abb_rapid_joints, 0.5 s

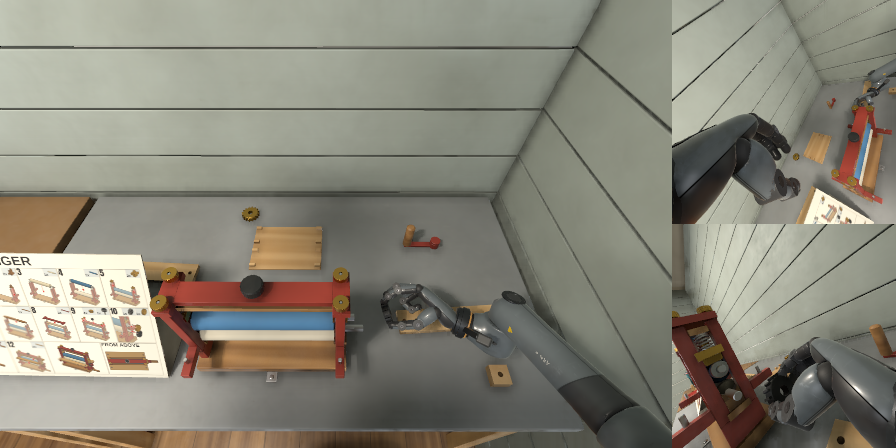R joints 1 38 -25 77 141 -55 -53, 430 -123 95, -16 94 -31, 92 26 30, 35, tips 16 20 123, 26 71 125, 6 73 125, -14 42 56. L joints 87 137 -54 129 140 -72 -14, 376 350 608, 1 0 -100, -82 57 -1, 37, tips 17 -20 124, 26 -74 125, 6 -74 125, -13 -40 67. Torso joints 780. Base. Head 0 50. Camera 127 0 770, 64 0 -77, 0 -100 0
T_ROB_R: MoveAbsJ [1.0,37.6,-25.0,76.9,141.3,-54.7,-52.7], vmax, fine, tool0;
T_ROB_R: g_MoveTo 35.4;
T_ROB_R: Set_thumb [16.0,20.2,123.3];
T_ROB_R: Set_index [25.8,71.5,124.7];
T_ROB_R: Set_middle [5.6,72.7,124.8];
T_ROB_R: Set_ring [-13.5,42.3,56.3];
T_ROB_L: MoveAbsJ [86.8,137.0,-54.3,128.8,139.8,-72.0,-14.0], vmax, fine, tool0;
T_ROB_L: g_MoveTo 37.3;
T_ROB_L: Set_thumb [16.9,-20.1,123.9];
T_ROB_L: Set_index [26.0,-73.8,125.1];
T_ROB_L: Set_middle [5.6,-73.9,124.5];
T_ROB_L: Set_ring [-13.1,-40.0,66.7];
Set_torso [780.3];
Set_base [0.0,0.0,0.0];
Set_head [-0.1,50.5];

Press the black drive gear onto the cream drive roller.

T_ROB_R: MoveAbsJ [-10.4,26.7,-17.3,79.9,141.3,-55.8,-47.0], vmax, fine, tool0;
T_ROB_R: g_MoveTo 20.4;
T_ROB_R: Set_thumb [21.0,57.3,110.2];
T_ROB_R: Set_index [23.8,52.3,119.5];
T_ROB_R: Set_middle [5.6,52.2,117.4];
T_ROB_R: Set_ring [-13.3,41.5,56.8];
T_ROB_L: MoveAbsJ [86.8,137.0,-54.3,128.8,139.7,-72.0,-14.0], vmax, fine, tool0;
T_ROB_L: g_MoveTo 37.4;
T_ROB_L: Set_thumb [17.5,-19.8,123.5];
T_ROB_L: Set_index [25.8,-73.8,125.2];
T_ROB_L: Set_middle [5.6,-73.7,124.5];
T_ROB_L: Set_ring [-13.2,-40.0,66.8];
